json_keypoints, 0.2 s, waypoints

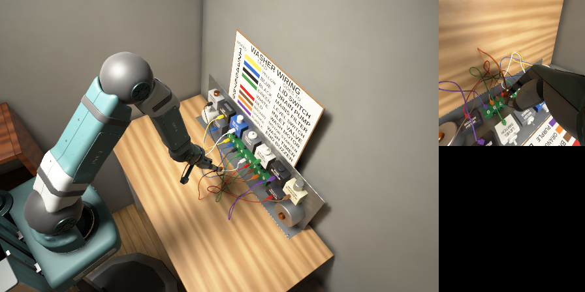R 542 -35 215, 57 -59 -57, 21 78 -59, 0, tips 15 36 124, 16 57 126, 7 45 63. Base. Camera 110 -425 1134, 44 40 -80, 73 -68 7
{"arm": {"points": [473.8, 35.1, 283.6, 540.2, -43.1, 220.7, 544.4, -27.5, 208.9], "thumb": [15.0, 36.0, 124.2], "index": [16.1, 56.5, 125.7], "middle": [6.5, 45.0, 62.9]}, "base": [0.0, 0.0, 0.000]}

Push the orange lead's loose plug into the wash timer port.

{"arm": {"points": [576.0, 66.1, 262.9, 649.4, -6.4, 200.8, 651.2, 9.2, 188.1], "thumb": [18.2, 60.4, 114.4], "index": [20.9, 31.2, 113.7], "middle": [6.5, 45.0, 62.7]}, "base": [0.1, 0.0, 0.000]}
